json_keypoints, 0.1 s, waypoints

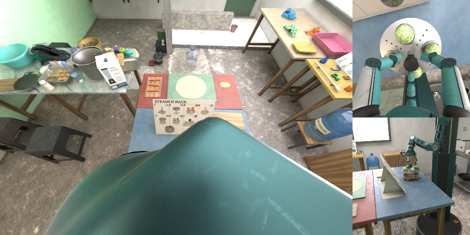R 59 -309 151, -1 -1 -100, -100 8 1, 49, tips 0 -32 153, 29 17 152, -29 17 153. Base. Head -52 62. Camera 69 -51 914, 29 -37 -88, -79 -62 0
{"arm": {"points": [60.6, -307.1, 271.4, 94.0, -311.7, 151.1, 25.0, -306.0, 151.7], "thumb": [0.0, -32.1, 152.8], "index": [28.8, 16.6, 152.4], "middle": [-28.8, 16.6, 152.8]}, "base": [0.0, 0.0, 0.000], "head": [-0.908, 1.081]}

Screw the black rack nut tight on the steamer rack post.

{"arm": {"points": [60.6, -308.4, 272.0, 91.3, -311.1, 151.8, 28.3, -306.3, 152.2], "thumb": [0.0, -30.7, 152.8], "index": [27.4, 15.4, 152.4], "middle": [-26.1, 15.3, 152.8]}, "base": [0.2, 0.0, 0.000], "head": [-0.906, 1.081]}
